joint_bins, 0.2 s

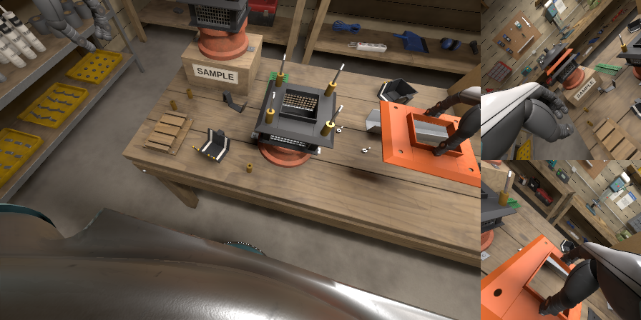R joints 102 74 -87 123 63 -71 56, 510 -322 197, -2 0 -100, 100 -5 -2, 85, tips 15 -1 125, 23 99 126, 7 98 125. L joints 9 85 34 128 83 -82 32, 440 378 320, 10 -1 -99, -99 9 -10, 21, tips 15 -29 125, 24 -65 126, 7 -65 125. Torso joints 220. Base. Camera 167 18 514, 45 13 -88, 27 -96 0

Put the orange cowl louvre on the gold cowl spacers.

141 107 140 128 140 103 139 186 128 128 128 128 128 128 128 128 128 128 128 128 128 128 128 128 57 128 128 128 128 128 128 128 128 128 128 128 128 128
